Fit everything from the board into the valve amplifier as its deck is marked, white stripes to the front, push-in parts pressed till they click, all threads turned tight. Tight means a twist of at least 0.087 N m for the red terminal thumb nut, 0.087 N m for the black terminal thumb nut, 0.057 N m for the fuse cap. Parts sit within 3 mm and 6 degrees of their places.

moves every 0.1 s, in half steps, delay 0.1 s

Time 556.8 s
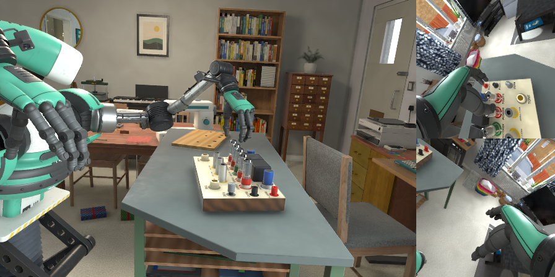C514 R441537361500600500599500485096t515488623i521606624m504606625r487607622l472604602e367544326 L523552483500600500441500581060t515491625i524416625m506416625r490460566l478461559e455552543

hold
hold
hold
hold
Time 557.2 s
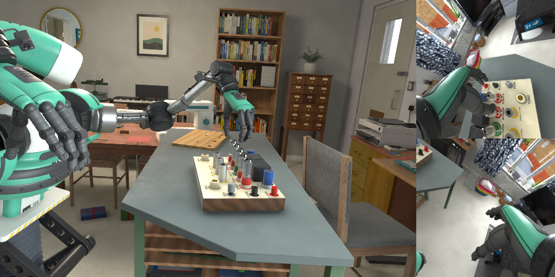C514 R441537361500600500599500485096t515488623i521606624m504606625r487607622l472604602e366544326 L523552483500600500441500581060t515491625i524416625m506416625r490460566l478461559e455552543

done
